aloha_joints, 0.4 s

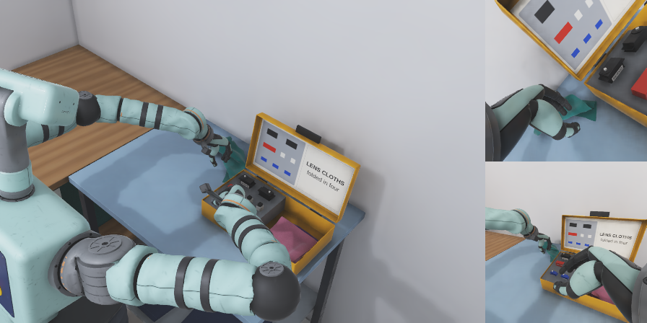R joints 90 91 -92 132 53 -23 115, 460 -154 1001, 0 71 -71, 100 0 0, 23, tips 13 26 104, 18 53 105, 3 70 105. L joints 87 28 -79 59 77 -59 67, 676 38 877, -1 -4 -100, -99 17 0, 24, tips 13 -21 104, 18 -58 105, 3 -59 105. Torso joints 226. Base. Camera -219 -754 1910, 60 47 -65, 65 -75 6
[1.525, 0.493, -1.384, 1.036, 1.340, -1.038, 1.177, 0.30, 0.013, -0.021, 0.104, 0.018, -0.058, 0.105, 0.003, -0.059, 0.105, 1.570, 1.584, -1.608, 2.306, 0.933, -0.401, 2.007, 0.29, 0.013, 0.026, 0.104, 0.018, 0.053, 0.105, 0.003, 0.070, 0.105, 0.226, 0.000, 0.000, 0.000]

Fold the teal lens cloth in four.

[1.501, 0.374, -1.427, 0.930, 1.236, -1.062, 1.329, 0.27, 0.013, -0.022, 0.104, 0.018, -0.058, 0.106, 0.003, -0.057, 0.105, 1.571, 1.583, -1.607, 2.306, 0.933, -0.401, 2.007, 0.28, 0.013, 0.025, 0.104, 0.018, 0.053, 0.105, 0.003, 0.069, 0.105, 0.226, 0.000, 0.000, 0.000]
